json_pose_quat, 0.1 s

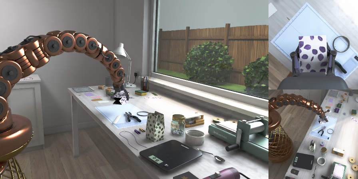R 758 341 100, 37 34 -86, 71 -71 2, 61. Camera 175 -923 463, 46 86 -22, 89 -46 2
{"arm": {"position": [0.758, 0.341, 0.100], "rotation": [0.091, -0.891, -0.373, -0.244], "gripper": 0.061}}

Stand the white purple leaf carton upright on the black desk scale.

{"arm": {"position": [0.755, 0.317, 0.148], "rotation": [0.067, -0.877, -0.413, -0.236], "gripper": 0.057}}
